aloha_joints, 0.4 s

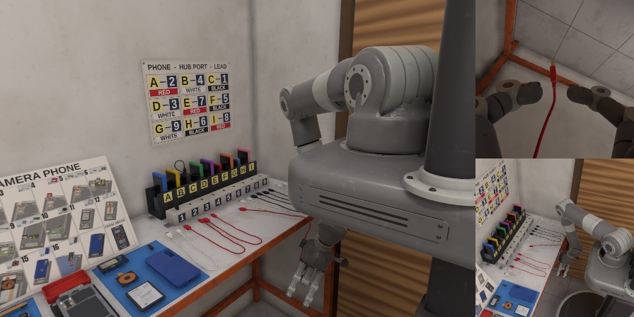R joints 34 92 -13 105 -17 -54 -99, 378 -274 559, 42 -7 -90, -31 93 -22, 27, tips 0 -26 158, 30 125 157, 0 24 160, -30 124 158. Torso joints 856. Base. Camera -108 535 1267, 68 -68 -27, -72 -70 -4
[0.587, 1.614, -0.234, 1.824, -0.291, -0.946, -1.731, 0.18, 0.000, -0.026, 0.158, 0.030, 0.125, 0.157, 0.000, 0.024, 0.160, -0.030, 0.124, 0.158, 0.856, 0.000, 0.000, 0.000]

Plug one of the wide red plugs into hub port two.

[0.429, 1.610, -0.277, 1.819, -0.227, -0.825, -1.818, 0.18, 0.000, -0.027, 0.158, 0.030, 0.125, 0.157, 0.000, 0.024, 0.160, -0.030, 0.125, 0.157, 0.855, 0.000, 0.000, 0.000]
